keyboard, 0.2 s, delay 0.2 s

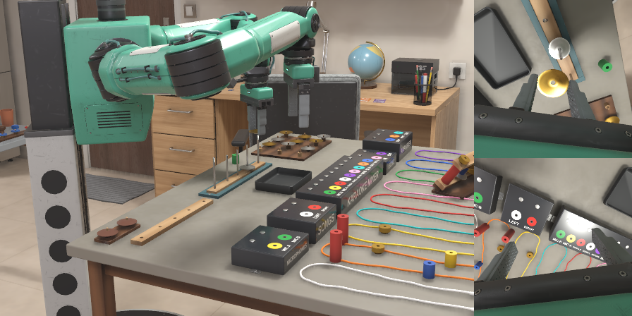R 131 324 1478, 0 100 0, -12 0 99, 110. L 47 436 1838, 1 100 1, -46 0 89, 44. Base. Camera 569, -1 27 96, 100 2 0

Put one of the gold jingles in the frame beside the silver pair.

L> a17 f12 s17 x9
